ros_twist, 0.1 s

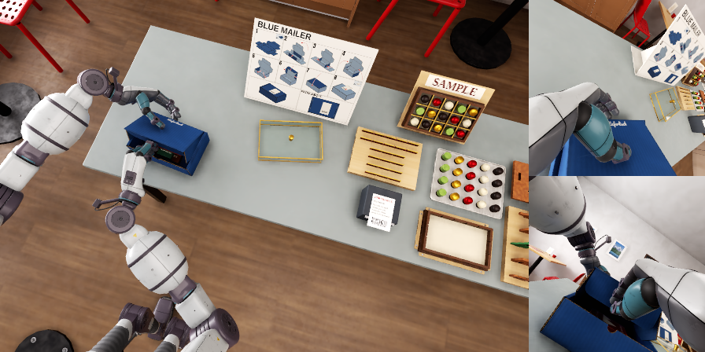R 649 128 919, 76 2 -64, 64 1 77, 0, tips 21 50 154, 30 66 155, 5 70 154. L 783 121 905, -43 -82 -37, -79 15 59, 70, tips 24 -13 154, 30 -103 155, 5 -105 155. Base. Camera 375 -328 1936, 29 6 -96, 29 -96 2

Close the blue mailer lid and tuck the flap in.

right_twist: {linear: {x: -0.023, y: -0.001, z: -0.012}, angular: {x: 0.00, y: 0.00, z: 0.00}}
right_gripper: {position: 0.001}
right_thumb: {thumb_x: 0.000, thumb_y: 0.000, thumb_z: 0.000}
right_index: {index_x: 0.000, index_y: 0.000, index_z: 0.000}
right_middle: {middle_x: 0.004, middle_y: -0.024, middle_z: 0.003}
left_twist: {linear: {x: -0.006, y: -0.003, z: -0.001}, angular: {x: 0.07, y: -0.39, z: -0.01}}
left_gripper: {position: 0.067}
left_thumb: {thumb_x: -0.011, thumb_y: -0.002, thumb_z: -0.003}
left_index: {index_x: 0.000, index_y: 0.000, index_z: 0.000}
left_middle: {middle_x: 0.000, middle_y: 0.000, middle_z: 0.000}
cmd_vel: {linear: {x: 0.000, y: 0.000}, angular: {z: 0.00}}
